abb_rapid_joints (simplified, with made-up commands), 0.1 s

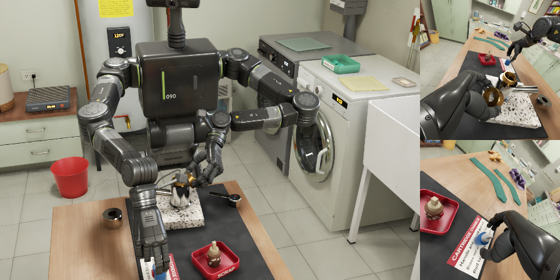R joints 86 20 -83 41 -112 54 -157, 734 -205 72, 0 0 -100, 100 4 0, 53, tips 15 13 124, 23 80 125, 6 81 125, -10 40 66, -22 39 59. L joints 75 33 -95 127 10 -66 143, 431 -46 91, 19 -76 -62, -97 -25 1, 42, tips 19 -17 124, 23 -74 125, 5 -73 125, -10 -43 56, -22 -42 51. Torso joints 275. Base. Camera 1572 -306 850, -85 24 -47, 27 96 0
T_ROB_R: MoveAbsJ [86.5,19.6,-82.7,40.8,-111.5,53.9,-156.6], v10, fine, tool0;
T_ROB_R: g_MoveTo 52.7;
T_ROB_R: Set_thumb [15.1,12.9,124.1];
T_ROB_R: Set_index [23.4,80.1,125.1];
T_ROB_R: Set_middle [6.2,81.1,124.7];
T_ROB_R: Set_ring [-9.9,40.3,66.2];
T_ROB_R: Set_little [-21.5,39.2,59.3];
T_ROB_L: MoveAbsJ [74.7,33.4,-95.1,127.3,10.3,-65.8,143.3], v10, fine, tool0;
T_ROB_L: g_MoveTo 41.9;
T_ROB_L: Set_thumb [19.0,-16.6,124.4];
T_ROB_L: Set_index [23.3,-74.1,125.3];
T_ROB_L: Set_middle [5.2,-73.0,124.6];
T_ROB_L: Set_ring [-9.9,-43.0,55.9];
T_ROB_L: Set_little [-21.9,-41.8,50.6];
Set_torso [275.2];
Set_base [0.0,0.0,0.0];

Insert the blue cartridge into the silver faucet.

T_ROB_R: MoveAbsJ [84.8,19.1,-83.2,39.7,-112.0,52.0,-156.2], v150, fine, tool0;
T_ROB_R: g_MoveTo 43.3;
T_ROB_R: Set_thumb [15.1,18.2,124.0];
T_ROB_R: Set_index [23.5,75.7,125.0];
T_ROB_R: Set_middle [6.2,77.5,124.7];
T_ROB_R: Set_ring [-9.9,40.2,65.5];
T_ROB_R: Set_little [-21.4,39.2,59.5];
T_ROB_L: MoveAbsJ [74.8,33.4,-95.1,127.3,10.2,-65.8,143.3], v10, fine, tool0;
T_ROB_L: g_MoveTo 26.8;
T_ROB_L: Set_thumb [19.0,-35.5,120.5];
T_ROB_L: Set_index [22.9,-64.9,124.3];
T_ROB_L: Set_middle [5.5,-64.4,122.0];
T_ROB_L: Set_ring [-10.1,-42.9,55.8];
T_ROB_L: Set_little [-21.5,-41.8,50.5];
